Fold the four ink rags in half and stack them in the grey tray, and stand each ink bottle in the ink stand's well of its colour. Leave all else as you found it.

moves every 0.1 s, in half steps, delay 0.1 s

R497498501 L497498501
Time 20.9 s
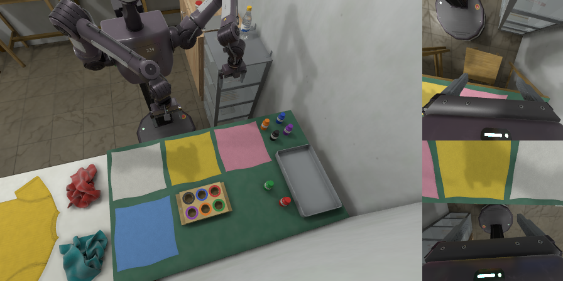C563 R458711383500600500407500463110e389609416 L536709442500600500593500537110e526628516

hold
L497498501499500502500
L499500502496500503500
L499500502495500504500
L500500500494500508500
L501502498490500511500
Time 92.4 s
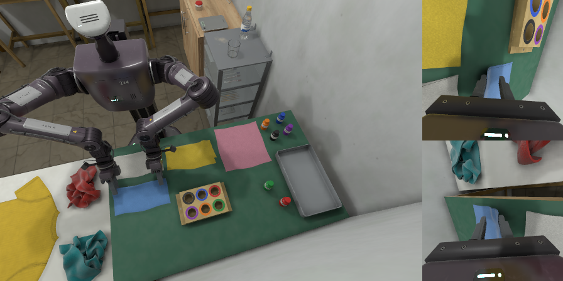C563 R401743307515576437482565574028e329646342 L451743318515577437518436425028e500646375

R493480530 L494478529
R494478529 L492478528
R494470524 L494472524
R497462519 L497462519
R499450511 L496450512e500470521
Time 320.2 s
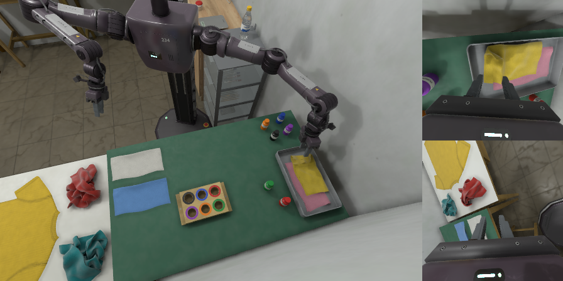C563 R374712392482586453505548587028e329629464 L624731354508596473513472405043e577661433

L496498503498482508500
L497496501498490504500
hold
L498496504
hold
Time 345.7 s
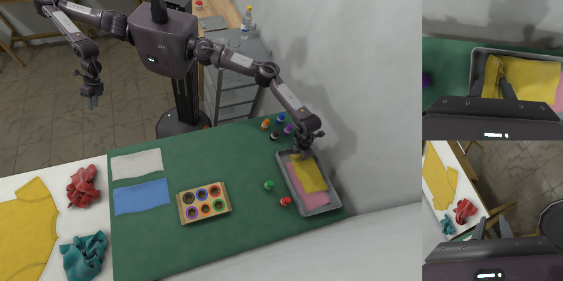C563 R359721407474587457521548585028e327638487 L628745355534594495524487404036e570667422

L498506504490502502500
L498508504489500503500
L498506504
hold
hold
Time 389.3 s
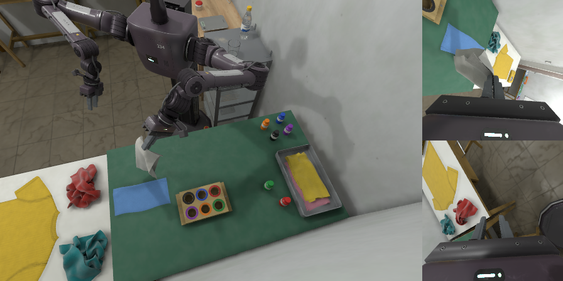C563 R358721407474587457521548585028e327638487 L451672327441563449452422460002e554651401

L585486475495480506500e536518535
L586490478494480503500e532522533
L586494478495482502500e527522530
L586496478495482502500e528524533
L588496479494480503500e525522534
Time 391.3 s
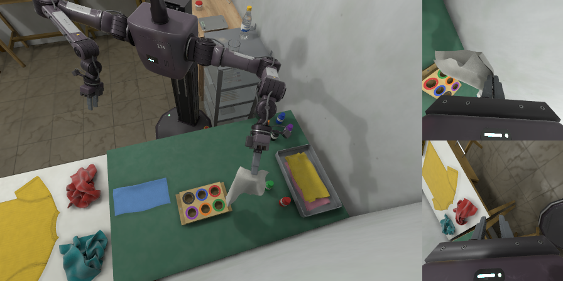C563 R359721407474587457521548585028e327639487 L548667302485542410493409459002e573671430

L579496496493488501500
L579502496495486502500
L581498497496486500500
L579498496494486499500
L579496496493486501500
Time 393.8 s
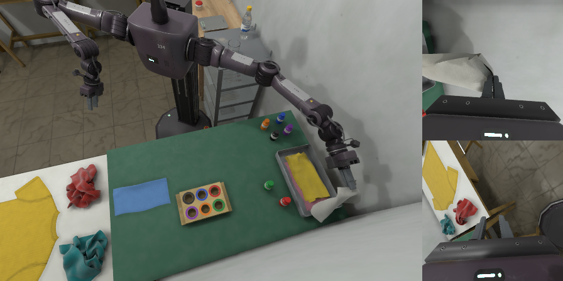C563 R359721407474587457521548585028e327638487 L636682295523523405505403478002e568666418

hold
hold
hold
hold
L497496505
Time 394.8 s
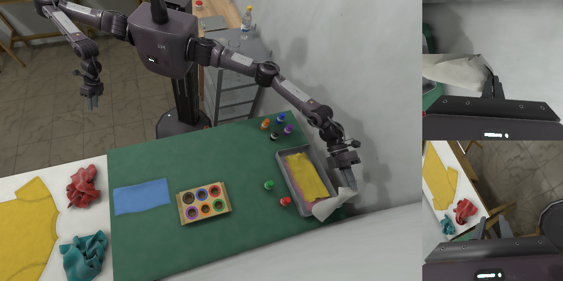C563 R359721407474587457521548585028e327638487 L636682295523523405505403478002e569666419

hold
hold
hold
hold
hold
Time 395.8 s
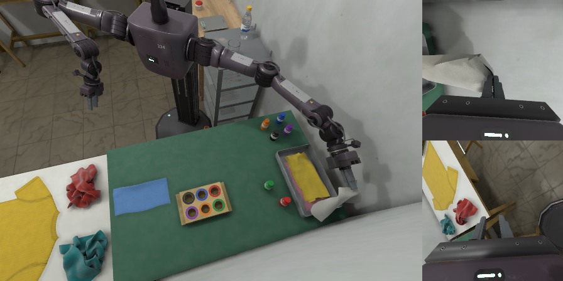C563 R359721407474587457521548585028e327638487 L636682295523523405505403478002e569666419

hold
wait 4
L497490505
L497484510502500501500
L496478516504500502500
L494474520505500503500
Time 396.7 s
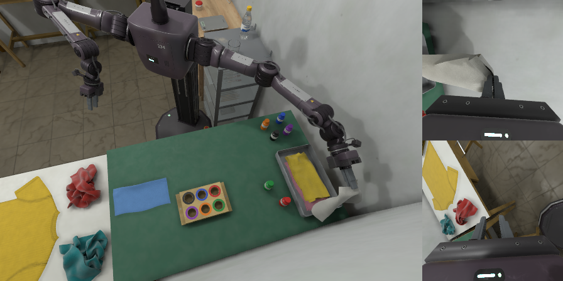C563 R359721407474587457521548585028e327638487 L636680296523524406505403477002e569666420

L492478523510500503500
L491486525512500502500
L491494529516500504500
L489496533518500505500
L489496533516500504500
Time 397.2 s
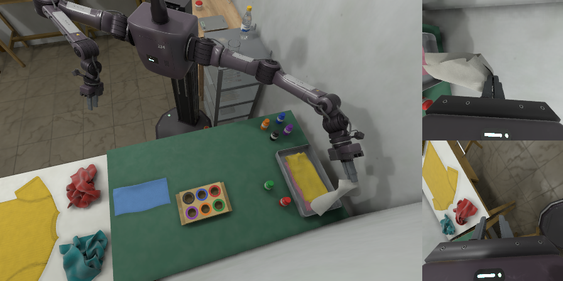C563 R359721407474587457521548585028e327638487 L635677302522535409508406466002e570665422

L491498534516500504500
L491498534518500505500
L489498533518500505500
L489498526513500505500
L492496519510500503500
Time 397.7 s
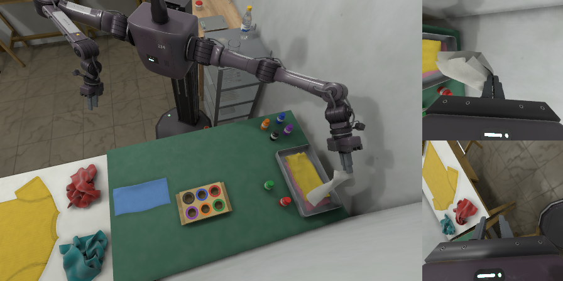C563 R359721407474587457521548585028e327638487 L632677310521550416512413452002e570663421

L496496512
hold
hold
L498498504
hold
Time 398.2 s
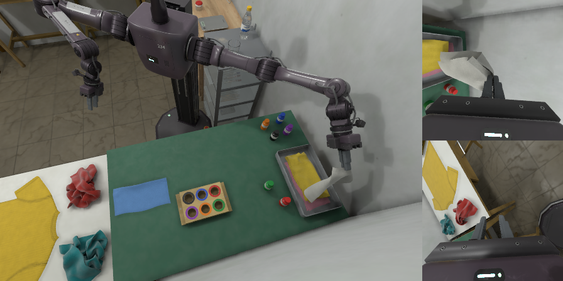C563 R359721407474587457521548585028e327638487 L632677312520553417512415449002e569663421

hold
hold
hold
hold
hold
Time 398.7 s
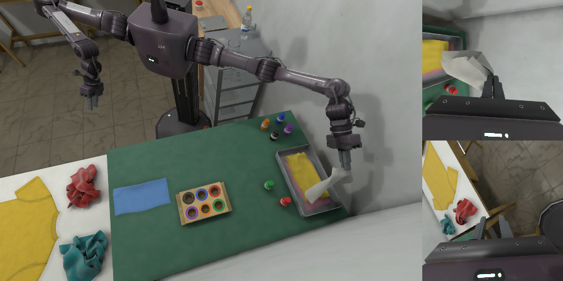C563 R359721407474587457521548585028e327638487 L632677312520553417512415449002e569663421

hold
hold
hold
hold
hold
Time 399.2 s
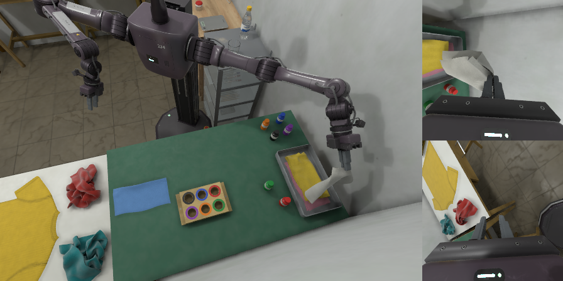C563 R359721407474587457521548585028e327638487 L632677312520553417512415449002e569663421

L504498502498500499500
L508498497494500499500
L514500491489500499500
L521500491486500497500
L522500489487500495500
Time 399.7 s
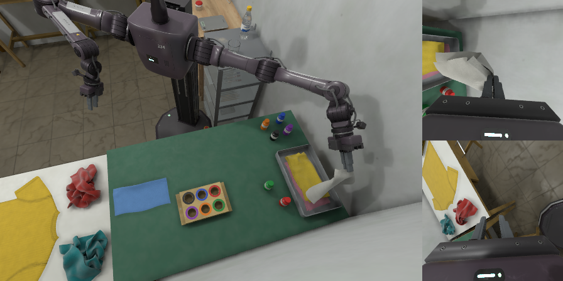C563 R359721407474587457521548585028e327638487 L635678310521547414511411455002e569663420

L522502489487500495500
L520500488484500496500
L521500491484498496500
L523500492486498497500
L522500493486500497500e491498482
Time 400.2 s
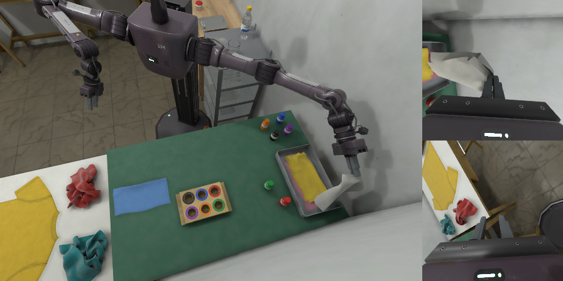C563 R359721407474587457521548585028e327638487 L642679306523534409508406467002e568663417

L515498492488500496500
L511498497492500498500
hold
L498496504498500499500
hold
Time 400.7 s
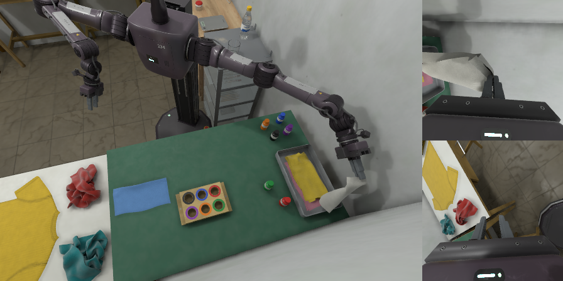C563 R359721407474587457521548585028e327638487 L645679304523528407506404473002e566663414

hold
hold
hold
hold
hold
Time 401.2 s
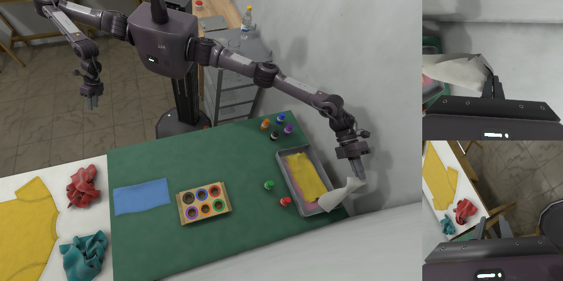C563 R359721407474587457521548585028e327638487 L645679304523528407506404473002e566663414

hold
hold
hold
hold
hold
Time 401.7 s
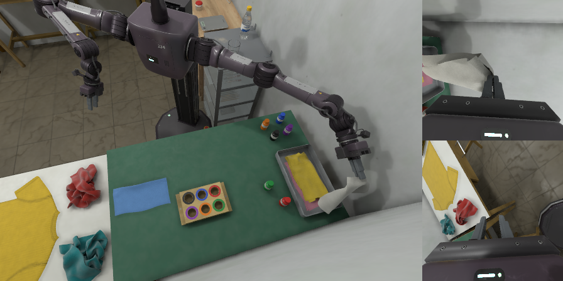C563 R359721407474587457521548585028e327638487 L645679304523528407506404473002e566663414

hold
hold
hold
hold
hold
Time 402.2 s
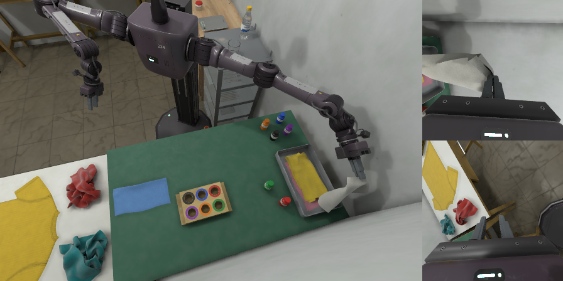C563 R359721407474587457521548585028e327638487 L645679304523528407506404473002e566663414

hold
hold
hold
hold
hold
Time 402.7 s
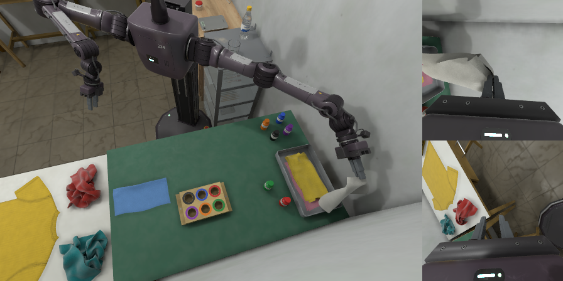C563 R359721407474587457521548585028e327638487 L645679304523528407506404473002e566663414

hold
hold
L497496505498500499500
L495496504500502496500
L495496504501504489500
L495496502503504481500
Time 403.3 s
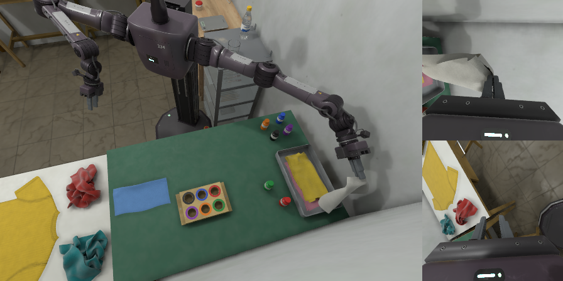C563 R359721407474587457521548585028e327638487 L645679304522528407504404473002e566663415

L495496504505506478500
L494494503505508478500
L494496503506506476500
L494496503506506476500
L495496504506508476500
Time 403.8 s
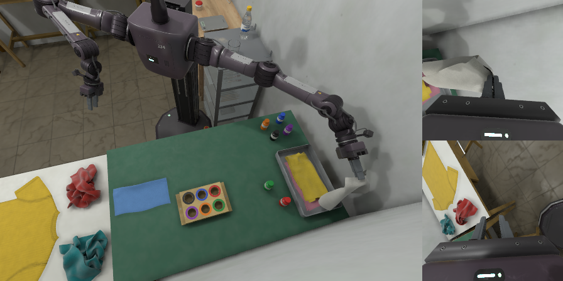C563 R359721407474587457521548585028e327638487 L644679303523528407482407468002e568664417

L495496502506508476500
L493496501506508476500
L494496503506506476500
L494496503506506476500
L495496504506508476500
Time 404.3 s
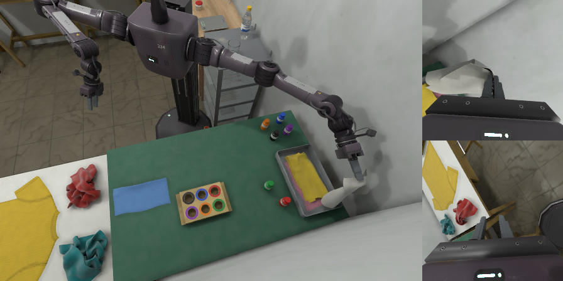C563 R359721407474587457521548585028e327638487 L643679303523528407459416465002e568664418

L494496503505508478500
L492496503503506477500
L494496503504506475500
L495496504506506480500
L496496503504504488500
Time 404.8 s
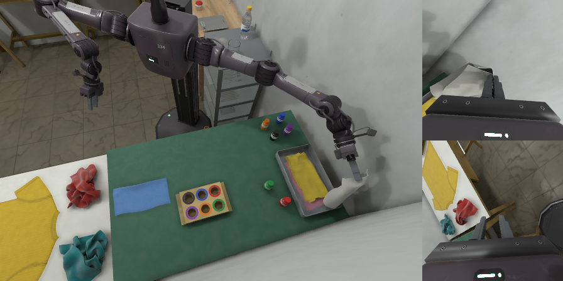C563 R359721407474587457521548585028e327638487 L642679303523527407439429464002e569665419

L496496503501502494500
hold
hold
hold
hold
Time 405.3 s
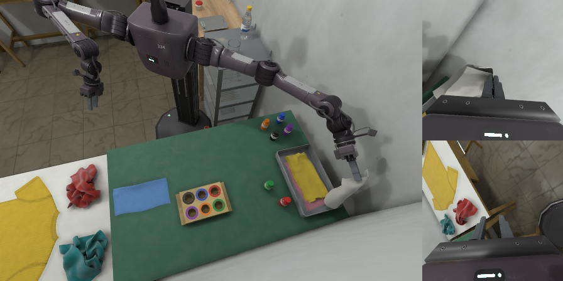C563 R359721407474587457521548585028e327638487 L642679303523528407436432464002e569665419

hold
hold
hold
hold
hold
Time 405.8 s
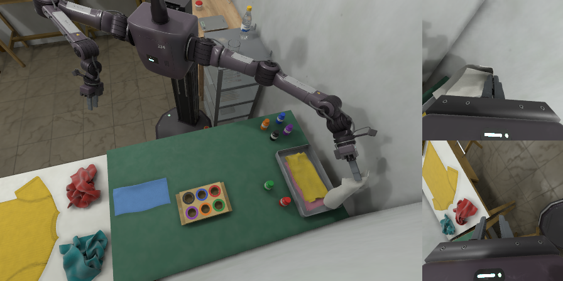C563 R359721407474587457521548585028e327638487 L642679303523528407436432464002e569665419

hold
hold
hold
hold
L495496504499498506500
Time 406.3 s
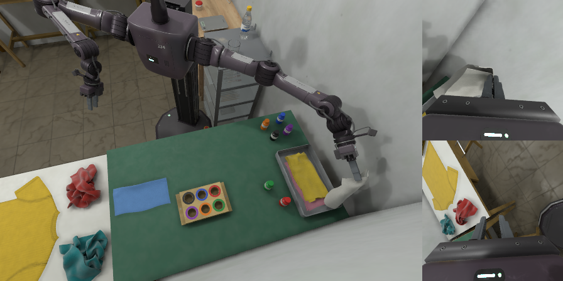C563 R359721407474587457521548585028e327638487 L642679303523528407436432464002e569665419

L495496504497494514500
L494496503497490523500
L491496504496488529500
L489496503497486532500
L491496504497486532500
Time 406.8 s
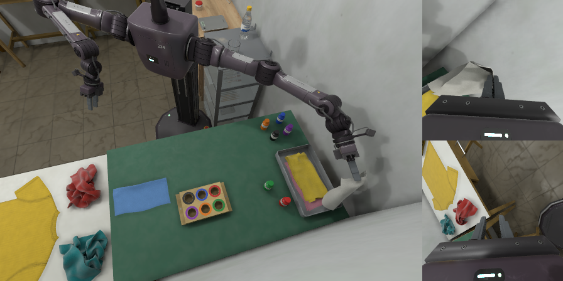C563 R359721407474587457521548585028e327638487 L641679302525530408457418461002e569665420

L491496504497486532500
L492496503496486534500
L492496503496486534500
L491496504496486534500
L489496503497486532500
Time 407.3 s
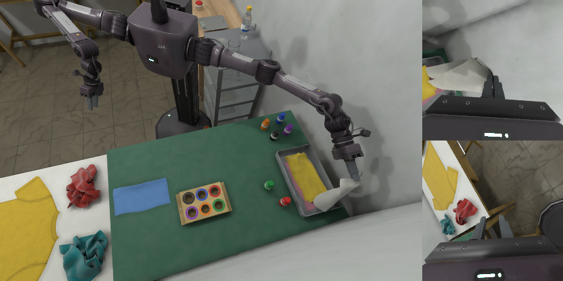C563 R359721407474587457521548585028e327638487 L639679302527535410490408461002e569664420

L490496502497486532500
L490496502496486534500
L489496503496486534500
L491496504497486532500
L491496504495486531500
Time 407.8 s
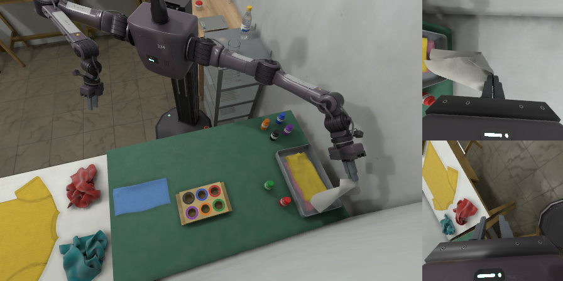C563 R359721407474587457521548585028e327638487 L637679302526541413525410465002e568663417

L489496503495486531500
L491498504496486534500
L490496502496486534500
L490496502497486532500
L489496503497486532500
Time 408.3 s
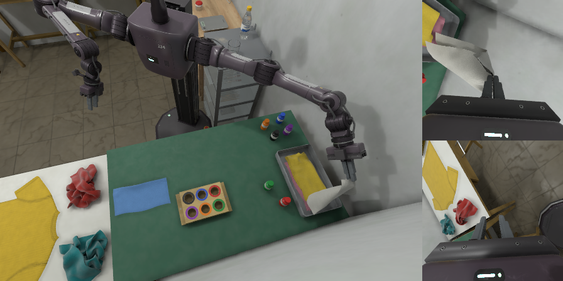C563 R359721407474587457521548585028e327638487 L635679302524546414556421474002e565660413

L487496502496486534500
L489496503496486534500e488484485
L486496504496486529500e486484488
L490498506498488526500e483484477
L491500504499492520500e476482472
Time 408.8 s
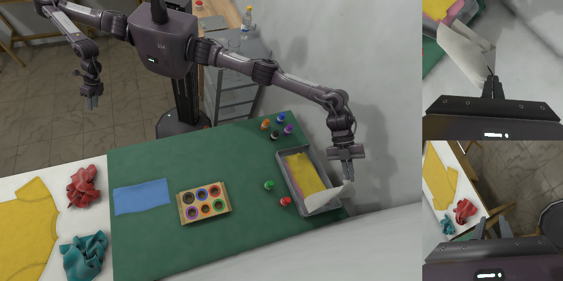C563 R359721407474587457521548585028e327638487 L632679302521550416579441485002e561655408

L495494504e484488483
Le493496492
hold
L497498505499500502500
hold
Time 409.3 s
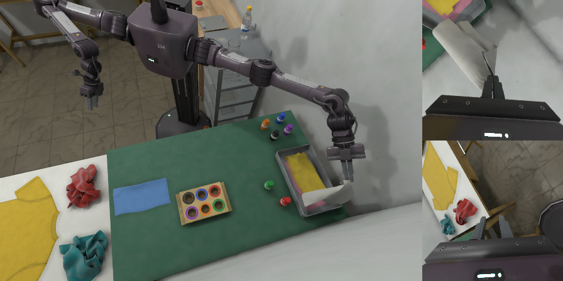C563 R359721407474587457521548585028e327638487 L632678301520550416582444487002e559653406

hold
hold
L497498505
hold
hold
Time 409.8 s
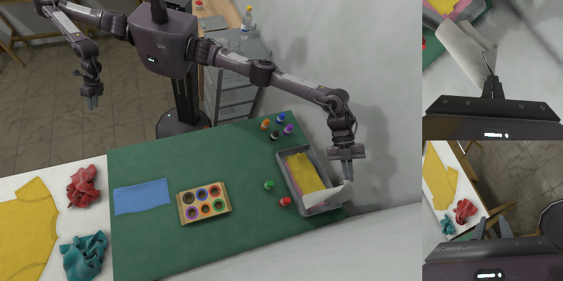C563 R359721407474587457521548585028e327638487 L632678302520550416582444487002e559653406

hold
hold
hold
hold
hold
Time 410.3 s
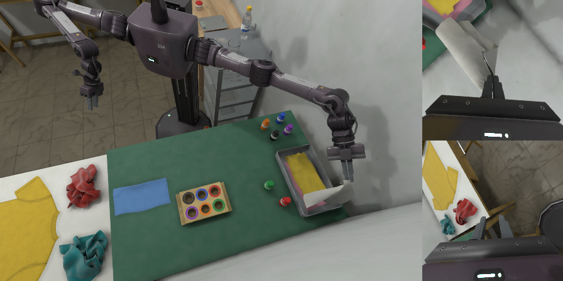C563 R359721407474587457521548585028e327638487 L632678301520550416582444487002e559653406

hold
hold
hold
hold
hold
